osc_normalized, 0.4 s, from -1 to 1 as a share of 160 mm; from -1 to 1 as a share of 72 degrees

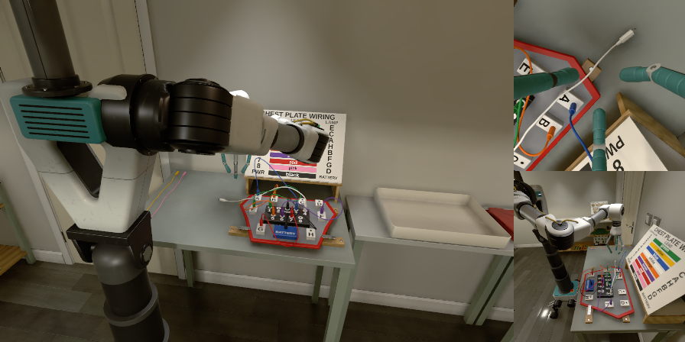R 591 -139 1010, 1 3 -100, 98 18 2, 50, tips 0 -31 199, 27 16 199, -27 16 199. Base. Camera -415 -365 1549, 88 12 -46, 15 -99 2

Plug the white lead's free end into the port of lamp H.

[0.038, 0.195, -0.498, 0.002, -0.002, -0.083, 0.43, 0.000, 0.000, 0.000, 0.000, 0.000, 0.000, 0.000, 0.000, 0.000, 0.000, 0.000, 0.000]
